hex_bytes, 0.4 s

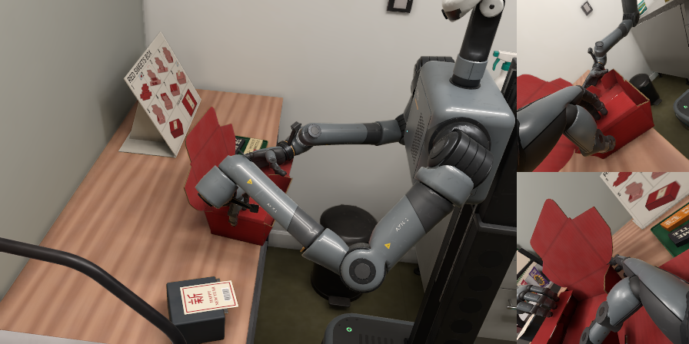R 40 870 1253, -24 18 -95, -95 15 27, 96, tips 22 -38 106, 32 129 107, 6 131 107, -21 131 103. L -3 844 1042, 3 98 18, -26 18 -95, 41, tips 17 -18 123, 26 -75 125, 6 -77 126, -15 -75 121. Base. Camera 931, 3 56 82, 100 -6 0

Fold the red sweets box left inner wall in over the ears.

8038B88007F57FA7AB0007FC8007FD7FC8137F58008008007FF7FF80E8047FC7F880080080089C8008008008008008008008107FF800800800800800800
